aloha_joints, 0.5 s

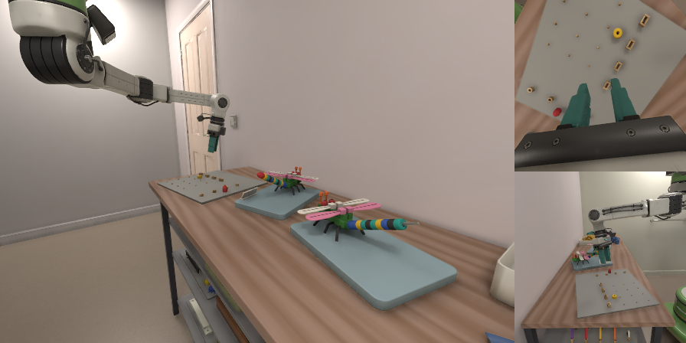R joints -45 86 95 65 -81 -94 35, 889 132 172, -12 18 -98, 83 56 0, 33. Torso joints 517. Base. Camera 161 -756 325, 75 62 -23, 64 -77 -1
[-0.777, 1.495, 1.654, 1.142, -1.405, -1.643, 0.608, 0.35, 0.517, 0.000, 0.000, 0.000]

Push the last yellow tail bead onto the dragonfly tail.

[-0.775, 1.495, 1.655, 1.143, -1.404, -1.643, 0.607, 0.35, 0.517, 0.001, 0.004, 0.009]
